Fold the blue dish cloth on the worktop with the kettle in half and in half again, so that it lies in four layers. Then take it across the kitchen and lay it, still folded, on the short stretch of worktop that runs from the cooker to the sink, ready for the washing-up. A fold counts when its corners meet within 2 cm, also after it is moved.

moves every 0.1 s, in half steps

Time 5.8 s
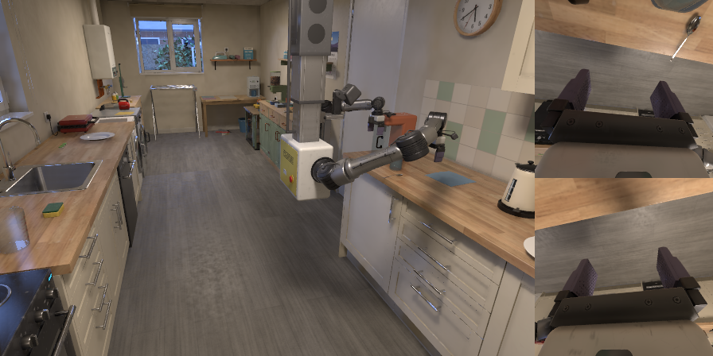C521 R693622637500600500527500404094e643589574 L667623769500600500527500404094e591592795

hold
R500496500 L500496500
R500486500e500486500 L500486500e500486500
R500472500e500472500 L500474500e500472500
R500460500e500460500 L500460500e500460500
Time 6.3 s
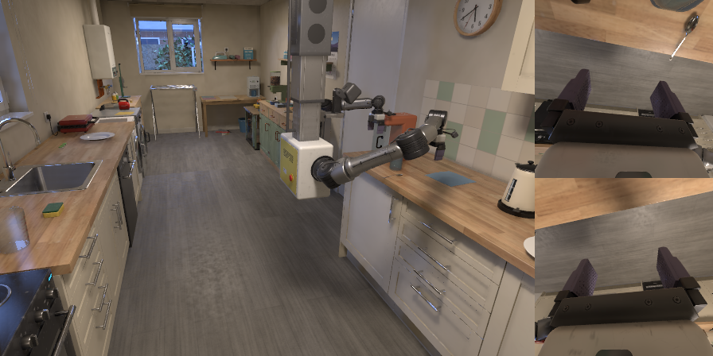C521 R693620637500600500527500404094e643586574 L667621769500600500527500404094e591589795

R500452500e499456502 L500450500e501456498
R500446500e499454502 L500446500e501454498
R500452500e499454502 L500452500e501454498
R500458500e500458500 L500458500e500456500
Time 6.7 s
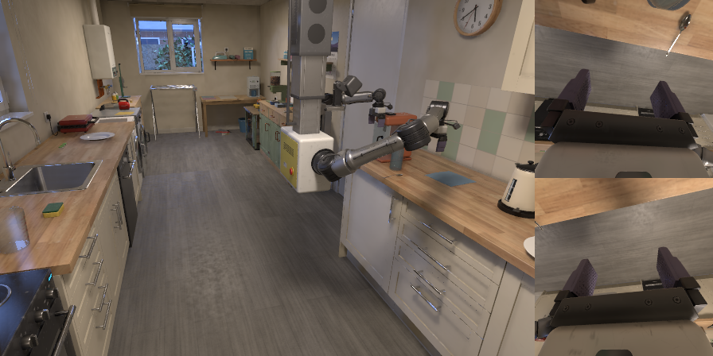C521 R693609637500600500527500404094e642577574 L667610769500600500527500404094e591580794

R500458500e500458500 L500458500e500458500
R500460500e500458500 L500460500e500460500
R500460500e500458500 L500460500e500460500
R500458500e500460500 L500458500e500458500
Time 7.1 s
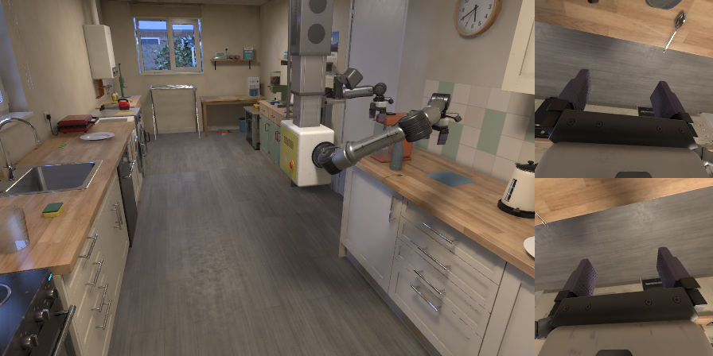C521 R693600637500600500527500404094e642568574 L667601769500600500527500404094e591571794

R500458500e502460501 L500458500e500458500
R500460500e500460500 L500460500e500458500
R500460500e500460500 L500460500e500460500
R500462500e500460500 L500460500e500460500
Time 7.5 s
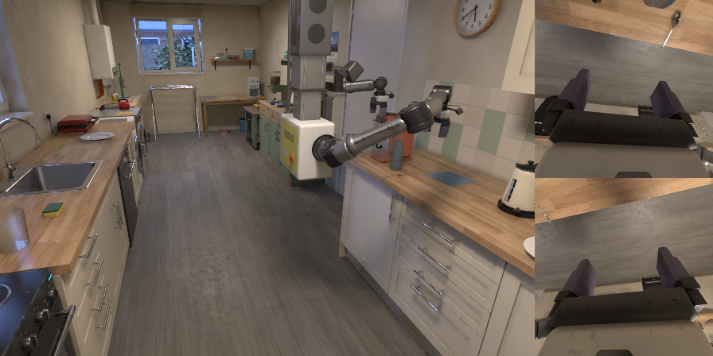C521 R693592637500600500527500404094e642560574 L667593769500600500527500404094e591563794

R500462500e500460500 L500462500e499460502
R500464500e501460498 L500466500e499462502
R500472500e501464496 L500474500e501466504
L500486500e501480504
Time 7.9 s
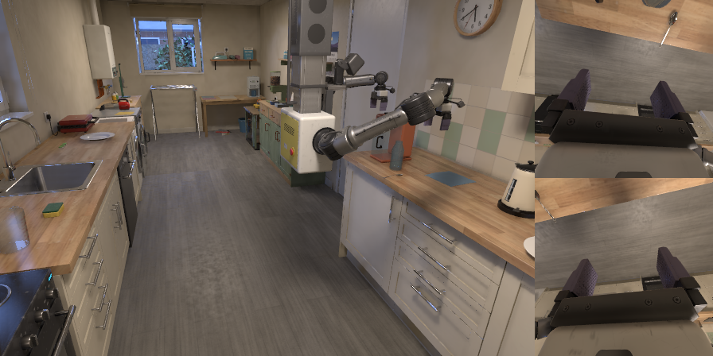C521 R693584637500600500527500404094e643552574 L667586769500600500527500404094e591555795

R500498500 Le499494502
hold
L500498500
hold
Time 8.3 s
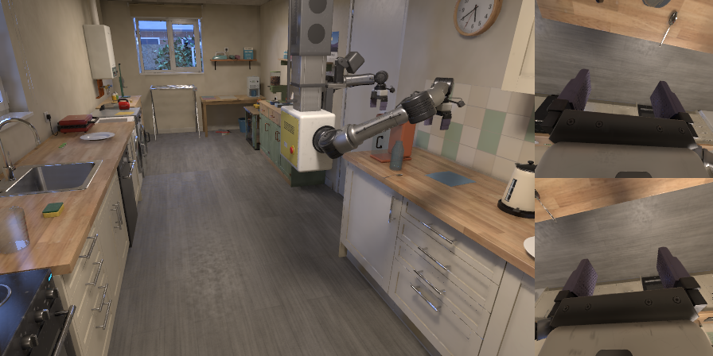C521 R693584637500600500527500404094e643551574 L667585769500600500527500404094e591554795

hold
B507500500
B520500500
B536500500
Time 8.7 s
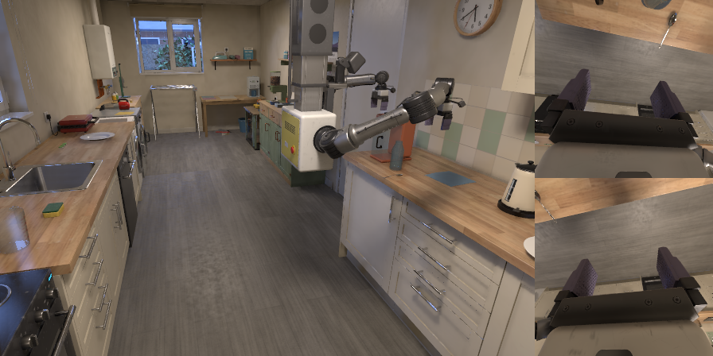C521 R694584637500600500527500404094e646551575 L668586769500600500527500404094e594554796

B549500501
B557500501
B559500501
B555500500
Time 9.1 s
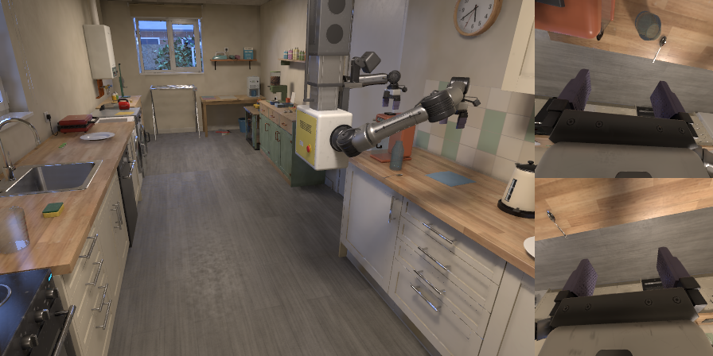C521 R718584644500600500527500404094e667551581 L691585776500600500527500404094e615554802

B544500500
B529500500
B512500500
hold
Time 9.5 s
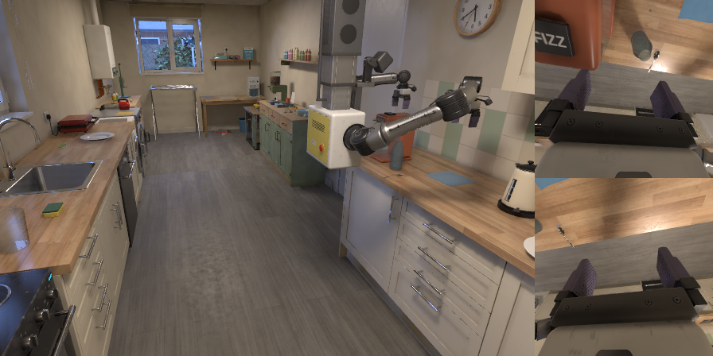C521 R731584647500600500527500404094e680551585 L704585780500600500527500404094e628554806

hold
hold
hold
hold
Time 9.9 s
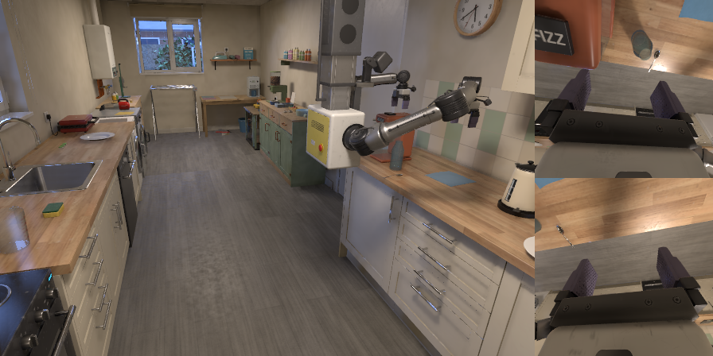C521 R730584647500600500527500404094e679551584 L703585780500600500527500404094e627554805

hold
R506534538508522496487 L458502488500500500460
R515570576513546494473 L418506473500500500460
R516590598517556493500 L406522460500500500460
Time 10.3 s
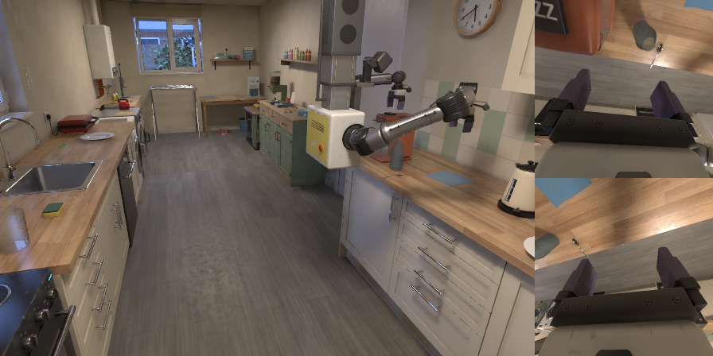C521 R732593657503600505507505400094e682553587 L693586776500600500527500404090e622554809

R516588598518558491460e529510545 L418538448e455504527
R517586596518558491500e529508552 L428552438499500502460e468504519
R517586596518558491460e529510560 L433558436499500502460e480506515
R519586597518558491462e531512565 L435562436499500502460e491512510
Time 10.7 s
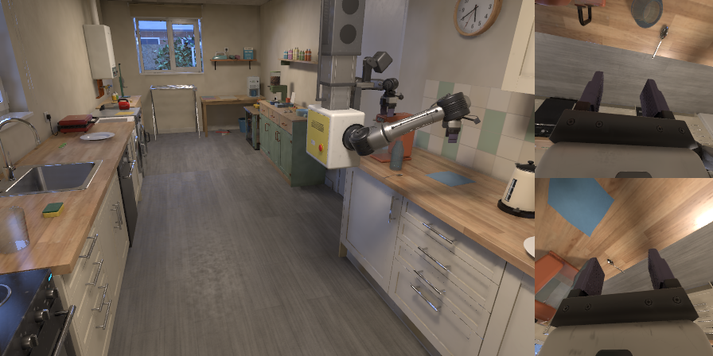C521 R735611677513598514468518407065e688555598 L679597764500600500527500404054e615555814

R519586595518558489460e530514575 L437564435500500500460e496508507
R519586597518558489467e527514583 L437562437500500500460e501504503
R517586594518558491462e525516590 L440558440498500499460e505502497
R517586594518556491500e526528595 L460538462
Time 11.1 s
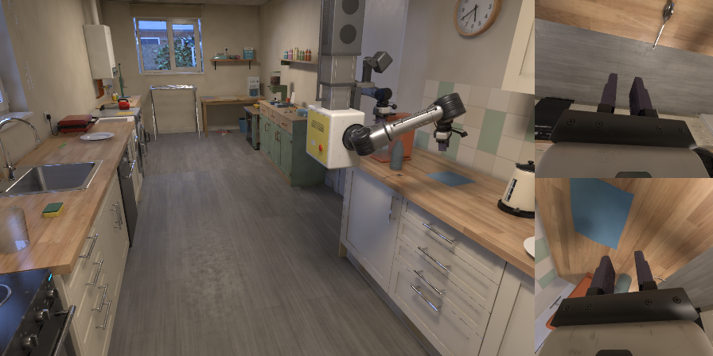C521 R738626694524595517439529427033e694558615 L667608752500600501527500404022e615556814

R519586595518556489467e526546593 L484514484
R519586595518558489500 L499500497499500502500
R517582588518554491500e516556598
R510552558513536494500e508540564 L502500501
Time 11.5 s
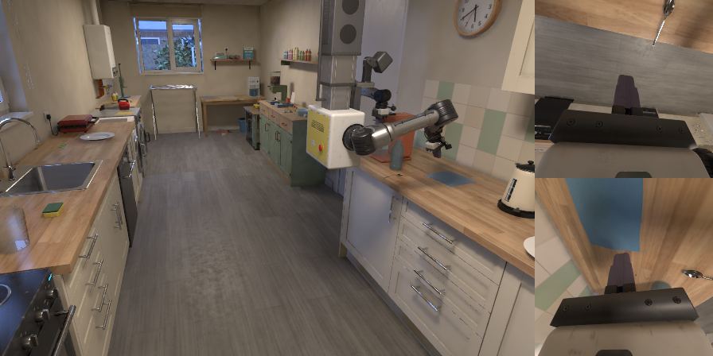C521 R742646714538591516417541463000e698568635 L665610750500600500527500404000e615556814

R505520523
hold
hold
R521534501501502496500
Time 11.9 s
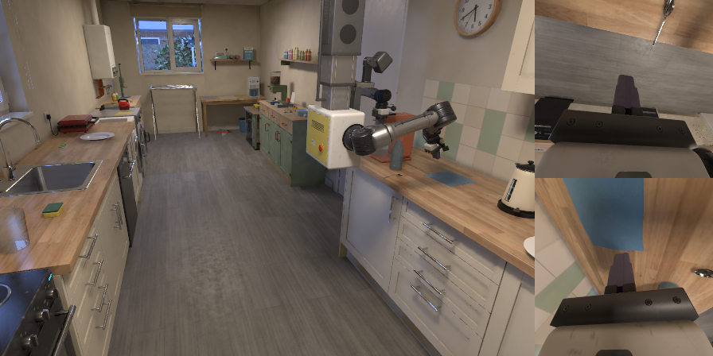C521 R743647716539590516416543466000e699570638 L666610750500600500527500404000e615557814

R540566500503504491500e517566506
R550586502504504489500e520586511
R550582502504504489500
R547580503504504489500e510580516
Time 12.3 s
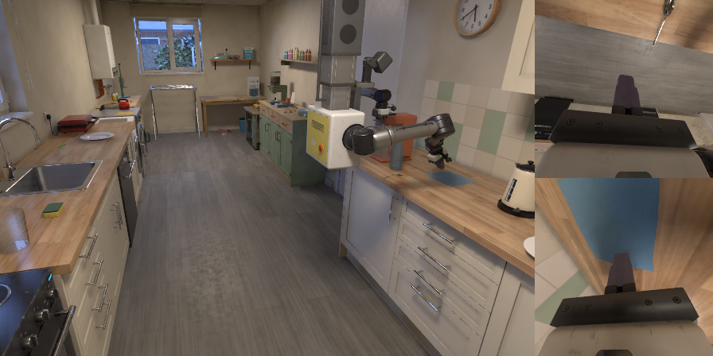C521 R752661716545588517418548469000e702584641 L666610750500600500527500404000e615557814

R540576500506504489500e508578513
R526562498e503556509
R513542500e501534511
R504530501e500524506
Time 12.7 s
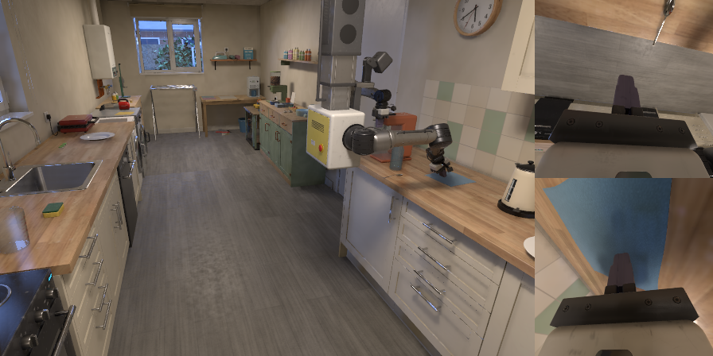C521 R757675716550585518420553472000e702596643 L666610750500600500527500404000e615557814

R500528500
R498518499
R500508500
hold
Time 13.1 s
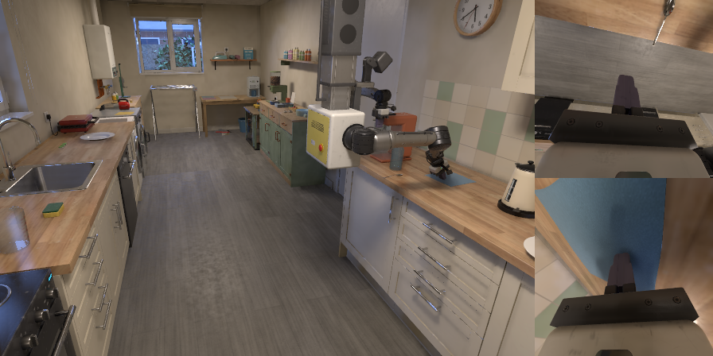C521 R757678716550585518420553472000e702599643 L666610750500600500527500404000e615557814

hold
R499504502
R500508500
R500508500
hold
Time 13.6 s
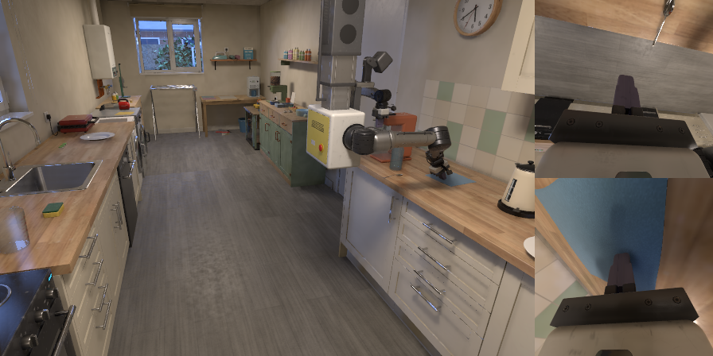C521 R758678716550585518420553472000e702599644 L666610750500600500527500404000e615557814

hold
R471506484500502500500
R442508470500504500500e506488456
R426506461499506502500e508496444
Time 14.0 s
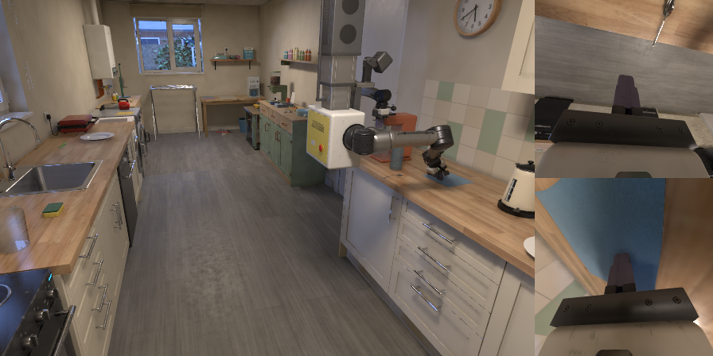C521 R751678712551584517420554473000e703598640 L666610750500600500527500404000e615557814

R426506463499506502500e505496447
R428506464499506502500
R428506464499506502500
R426506463499506502500
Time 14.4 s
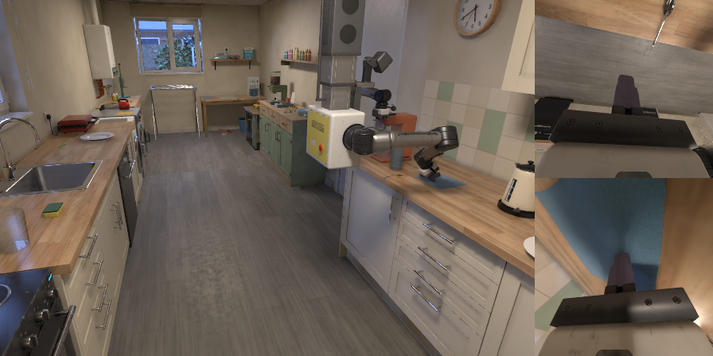C521 R738678706551585515419553476000e704596630 L666610750500600500527500404000e615557814

R423506464499506502500
R420504467
R418504469499504502500e499498477
R413504469e499496483
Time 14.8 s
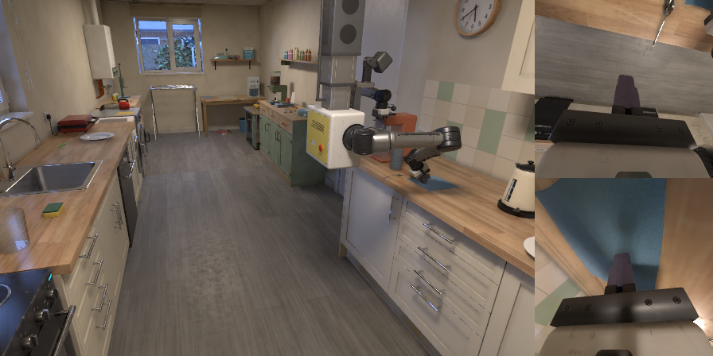C521 R721678699552585514418553479000e704595624 L666610750500600500527500404000e615557814

R411504471
R410504472
R409504474
R409504474e499514502
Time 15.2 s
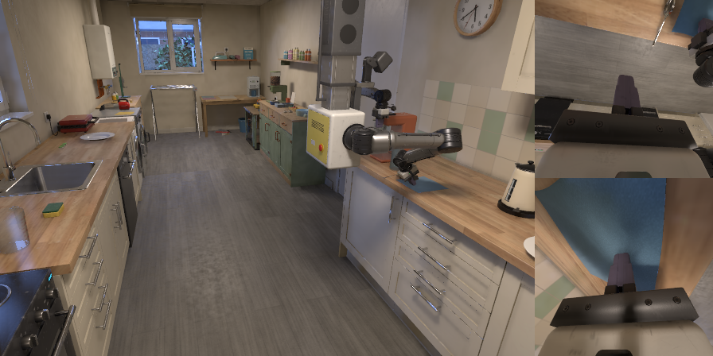C521 R703678693551585514418553479000e704596621 L666610750500600500527500404000e615557814

R413504476e502514507
R425504479e503514511
R440504484e500514513
R463504490
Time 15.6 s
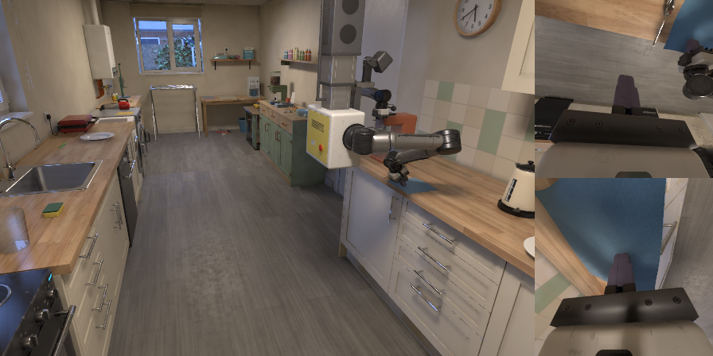C521 R690678690552585513418553479000e704598623 L666610750500600500527500404000e615557814

hold
hold
hold
hold
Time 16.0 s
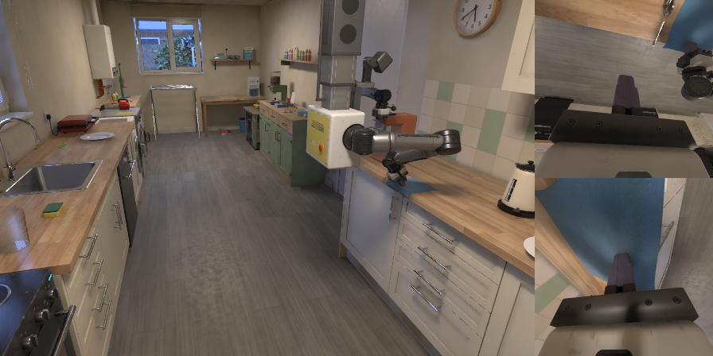C521 R688678689551585513418553479000e704599623 L666610750500600500527500404000e615557814

R499472497
R496442499500500500523
R483430494499500502500e496448492
R461442489498498506540e496456499
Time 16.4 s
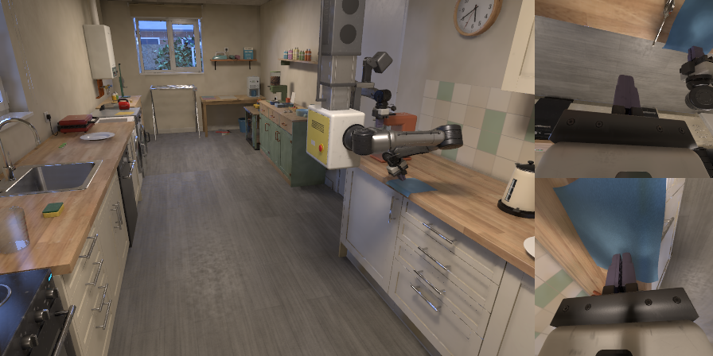C521 R687669689551585513418553479002e704592622 L666610750500600500527500404000e615557814

R437470481497496508540e497484508
R427500480499496504540e503512524
R442530483504498480540
R469540492511500455540
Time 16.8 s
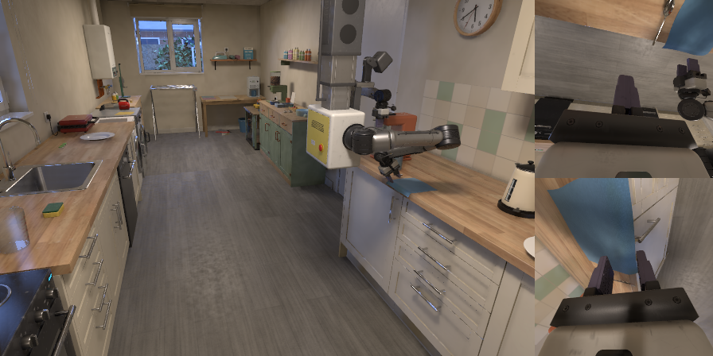C521 R674667685552584514419554477038e704594627 L666610750500600500527500404000e615556814

R488546498514500444532
R497544501516500444500e486584588
R511540504512500458500e484550575
R523536508507500473500e485506571
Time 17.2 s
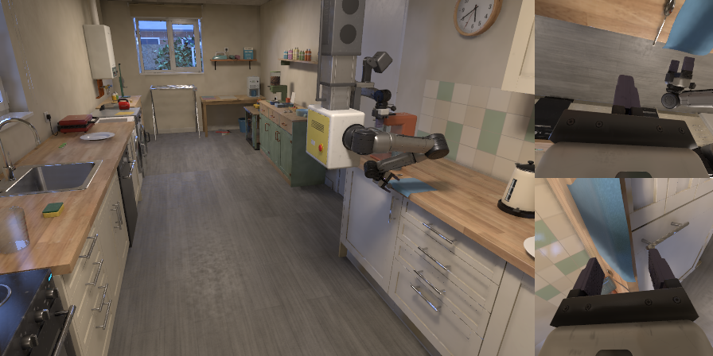C521 R673676685578558522444581484070e702609644 L665610750500600500527500404000e615557814

R539526511504500487500e493478542
R544522512e501468517
R547518509e501470503
R543516510e502474501
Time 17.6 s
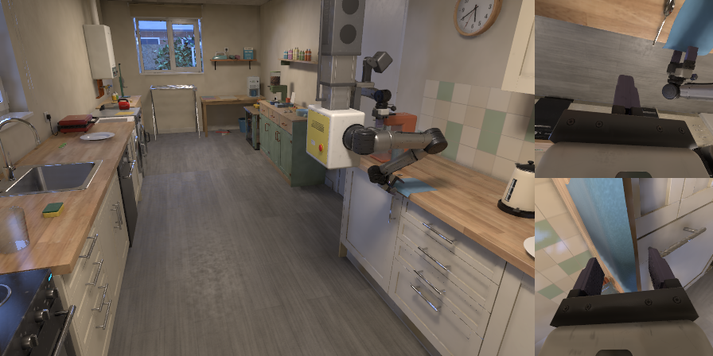C521 R683682687582553523449585486070e701604650 L666610750500600500527500404000e615557814

R529510507
hold
hold
hold
hold
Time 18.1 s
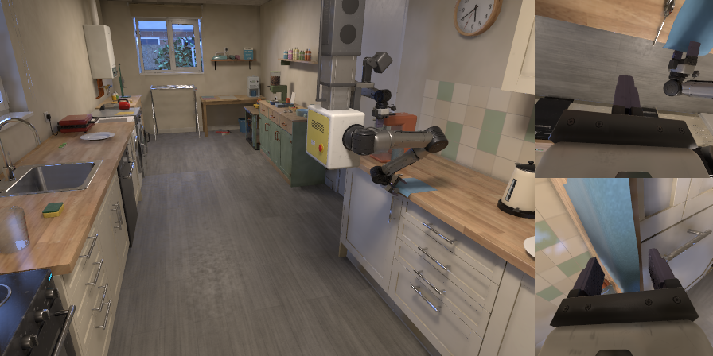C521 R686683688582553523449585486070e701602650 L666610750500600500527500404000e615557814

hold
R497502501
hold
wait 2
R494488498500500500482
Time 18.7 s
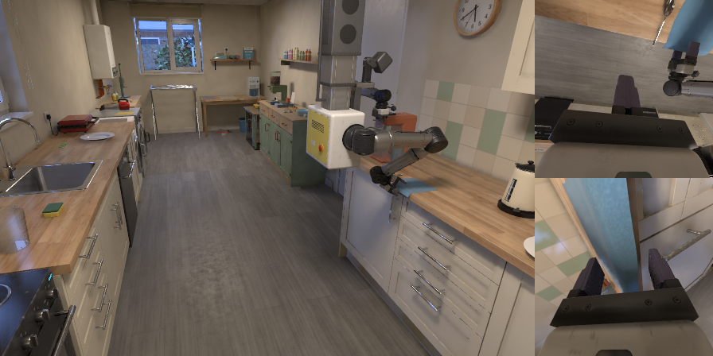C521 R685683688582553523449585486070e701603650 L666610750500600500527500404000e615557814

R489478496500500500463
R489474496
R491478497500500500460
R492478497
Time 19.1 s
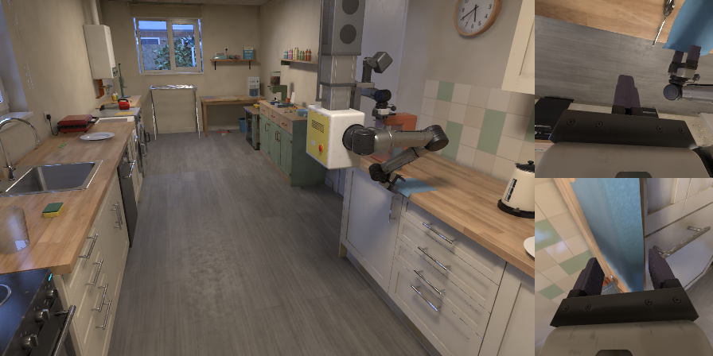C521 R683678688582553523449585486070e701600649 L666610750500600500527500404000e615557814

R494480498
R498486499500500500460
R500496500498500499460
R500500500500500500463
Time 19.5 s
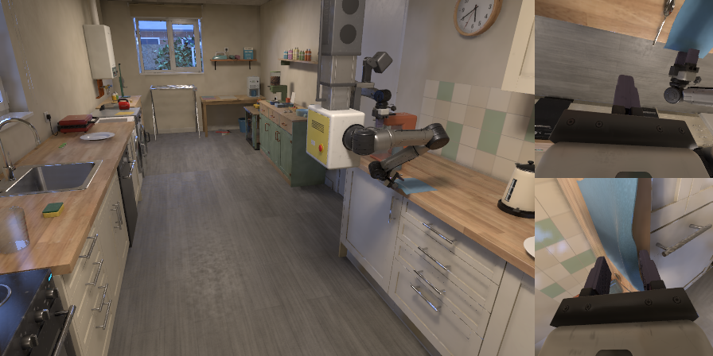C521 R683675687582553523449585486046e701598649 L666610750500600500527500404000e615557814

R500500500500500500500
R500500500
hold
hold
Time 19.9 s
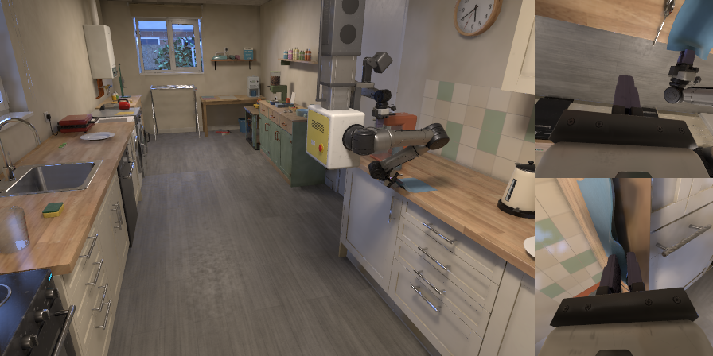C521 R683675687582553523449585486014e701598649 L666610750500600500527500404000e615557814

hold
hold
R500500500500500500497
hold
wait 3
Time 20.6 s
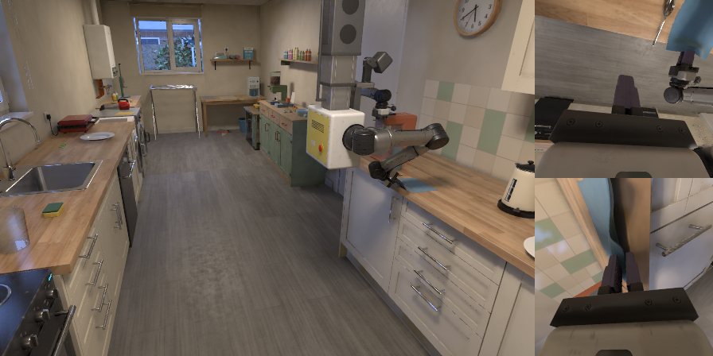C521 R683675687582553523449585486011e701598649 L666610750500600500527500404000e615557814

R500500500500500500497
hold
R500500500500500500497
hold
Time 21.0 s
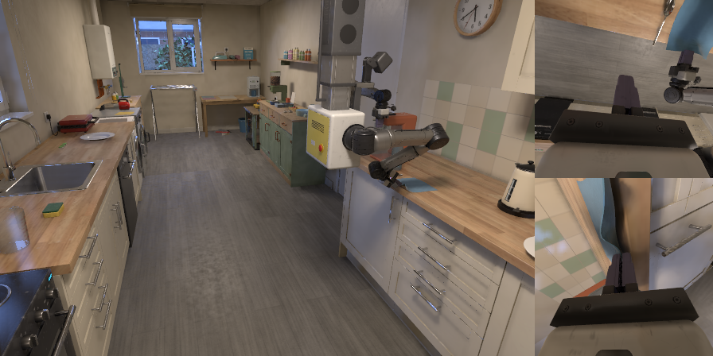C521 R682675687582553523449585486002e701598649 L666610750500600500527500404000e615557814

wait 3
R500500500500500500507
hold
hold
R514486502492500523500
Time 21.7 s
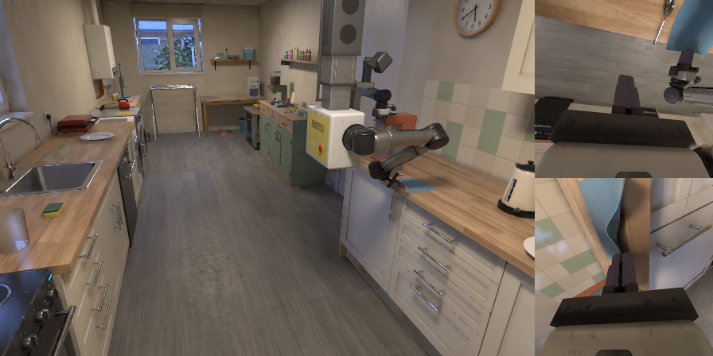C521 R682675687582553523449585486002e701598649 L666610750500600500527500404000e615557814

R527472507486502548500
R537462508484502560500e508414385
R535468509484500562500e506454373
R534478511484498562500e499468401
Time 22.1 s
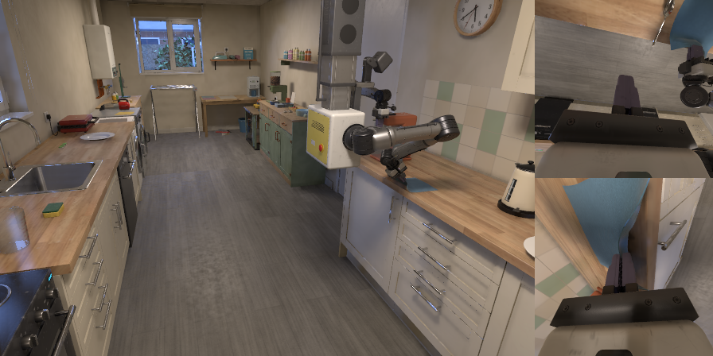C521 R688670689561578516425563479002e703584629 L666610750500600500527500404000e615556814

R536486512484498560500
R538490513484500560500
R539492511484500560500
R544494512484500560500
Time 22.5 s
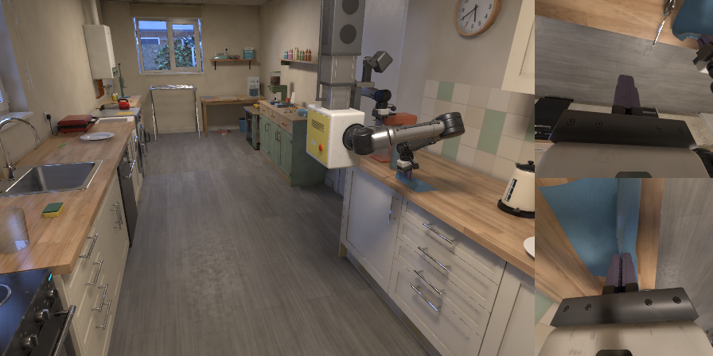C521 R697667691518598504405518473002e702579621 L666610750500600500527500404000e615556814

R550496514485500558500
R560500517485500558500
R566506517486500556500
R563516519484500554500
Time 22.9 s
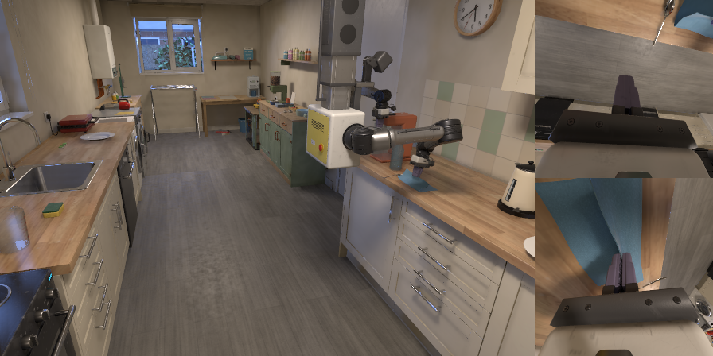C521 R707667694481598494405481474002e703588625 L666610750500600500527500404000e615556814

R560526517485500552500
R550534514486500548500
R541540509489500541500
R531538508491498533500
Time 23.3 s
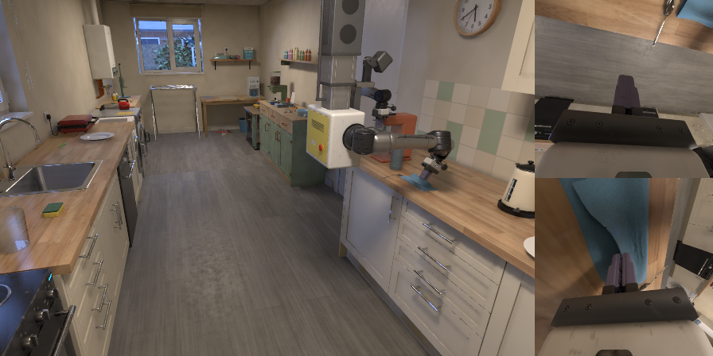C521 R719673698445582484421443478002e702605642 L666610750500600500527500404000e615556814

R517524506494498519500e484544562
R506510502e493512527
R503502497498500499500e499496504
hold
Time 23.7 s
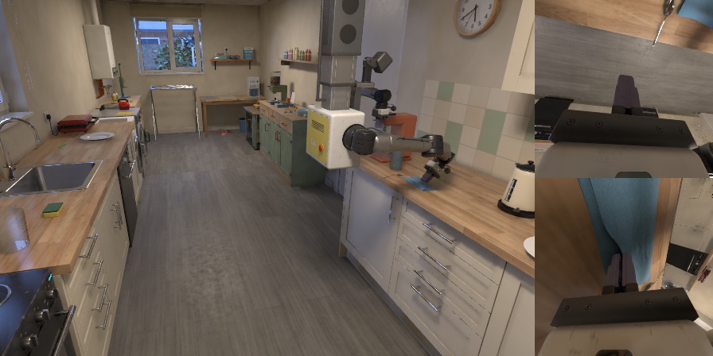C521 R722676699438576482427435479002e700611650 L666610750500600500527500404000e615557814

hold
hold
hold
hold
R500496500500500500522
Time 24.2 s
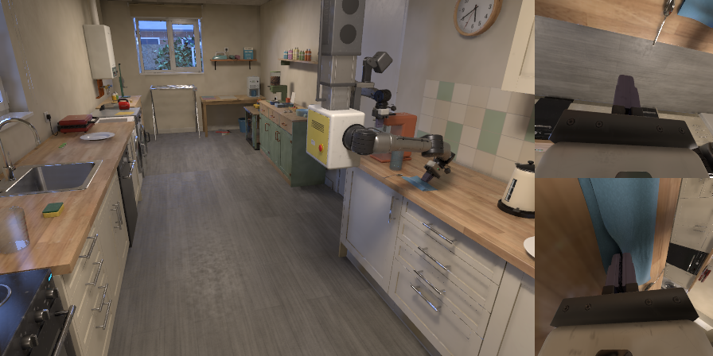C521 R722676699438576482426436479002e700610650 L666610750500600500527500404000e615557814

R498492499
hold
R504496501501500498500
R521492507502500494500
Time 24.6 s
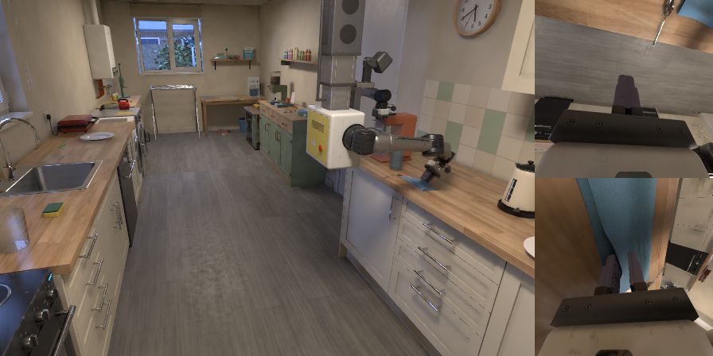C521 R722675699439577482426436479022e700610649 L666610750500600500527500404000e615557814

R541482511504498489511
R543478510508490484500
R534478507513478481509
R515482501518460483500
